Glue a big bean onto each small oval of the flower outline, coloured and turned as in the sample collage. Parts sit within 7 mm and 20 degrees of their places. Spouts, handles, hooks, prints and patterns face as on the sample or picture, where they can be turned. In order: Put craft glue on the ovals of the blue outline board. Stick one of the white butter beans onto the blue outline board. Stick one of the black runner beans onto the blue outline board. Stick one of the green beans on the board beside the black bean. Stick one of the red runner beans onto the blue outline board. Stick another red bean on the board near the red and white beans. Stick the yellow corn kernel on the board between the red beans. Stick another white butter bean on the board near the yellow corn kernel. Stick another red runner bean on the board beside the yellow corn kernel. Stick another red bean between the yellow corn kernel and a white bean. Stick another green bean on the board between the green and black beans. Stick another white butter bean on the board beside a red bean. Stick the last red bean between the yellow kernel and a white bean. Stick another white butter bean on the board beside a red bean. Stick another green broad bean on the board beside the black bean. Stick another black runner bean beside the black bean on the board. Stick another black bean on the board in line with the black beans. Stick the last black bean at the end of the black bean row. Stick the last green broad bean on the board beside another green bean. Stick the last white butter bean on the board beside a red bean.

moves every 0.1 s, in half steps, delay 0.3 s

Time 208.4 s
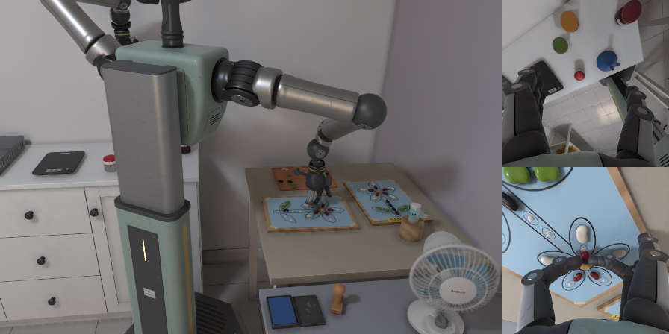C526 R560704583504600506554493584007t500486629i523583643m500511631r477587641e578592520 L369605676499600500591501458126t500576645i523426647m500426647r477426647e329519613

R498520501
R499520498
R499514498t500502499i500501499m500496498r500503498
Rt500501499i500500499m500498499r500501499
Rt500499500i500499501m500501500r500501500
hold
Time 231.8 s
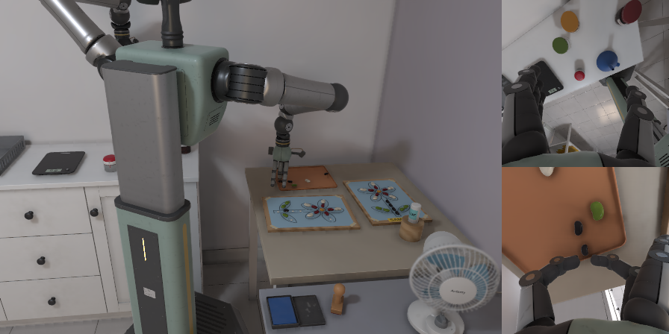C526 R532705638500600496481496402014t500483629i523600631m500515630r477603629e568602585 L369605676499600500591501458126t500576645i523426647m500426647r477426647e329519612

R500516497502502499500
R500520497
R500520497501502502500
R500518497
R500512497500502500500
hold
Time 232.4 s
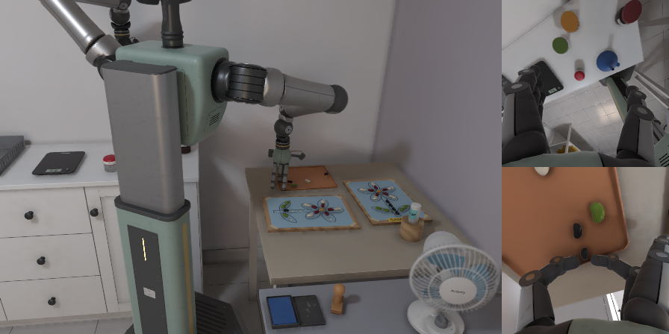C526 R532708638500600497480497402014t500483629i523600631m500515630r477603629e567603585 L369605676499600500591501458126t500576645i523426647m500426647r477426647e329519612

R499500498
Rt500502500i500502498m500499500
Rt500505500m500495500
hold
Rt500504500i500503497m500495500
Rt500500499m500499499
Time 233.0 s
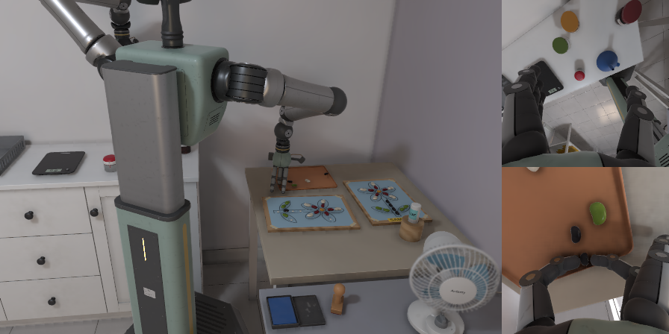C526 R532711638500600497479497402013t500484629i523600632m500515630r477603629e567605585 L369605676499600500591501458126t500576645i523426647m500426647r477426647e329519612

Rt500501498i500501499m500496497r500498502
R502498499t500502498i500498502m500495497r500494505
R502490499t500503498i500496503r500492506
R500480497i500495504r500493506
R501470489500498500500i500496503r500494505
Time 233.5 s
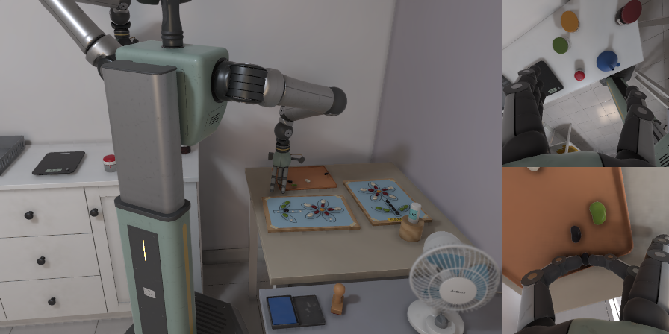C526 R532711638500600497479497402008t500486629i523599633m500512630r477602630e567605585 L369605676499600500591501458126t500576645i523426647m500426647r477426647e329519612

R504464479i500495503r500493505
R505468462500496500500i500497502r500496503
R508476444500492500500t500503499i500497502r500499501
R510488424498490501500i500495503r500499500
R513498409497488500500i500496502r500500499
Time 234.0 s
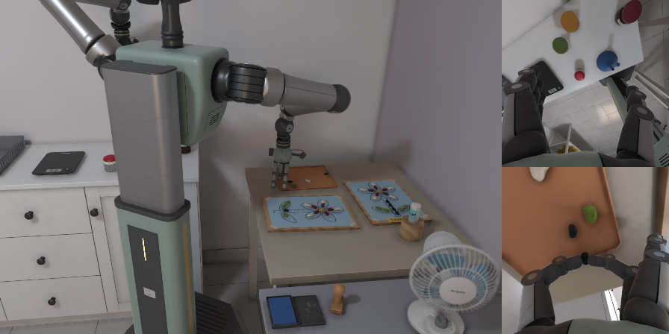C526 R533704635500600497481497402007t500486628i523591638m500511630r477591639e569602583 L369605676499600500591501458126t500576645i523426647m500426647r477426647e329519612

R513502402497488500500
R513504402498488501500i500497502m500495498
R513506402498488501500i500496502e522488425
R514506401497488500500e517488426
R514504403499488498500e515486423
